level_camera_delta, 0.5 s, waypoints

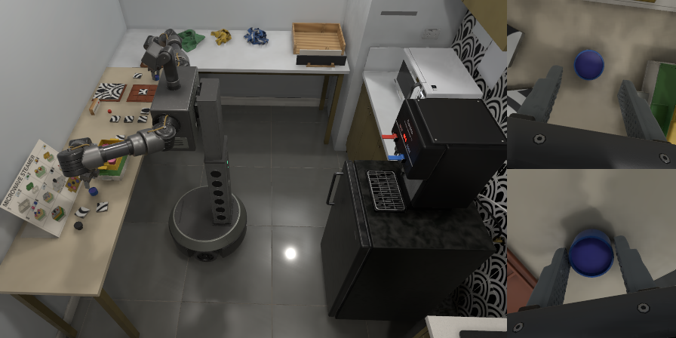R -713 1496 2191, -13 99 5, 38 0 92, 46. L -849 1423 1144, -29 95 4, 13 0 99, 58. Base. Camera 1522, 0 76 65, 100 0 0

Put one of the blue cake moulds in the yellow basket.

R500483497500500500491 L500499500 B500500500
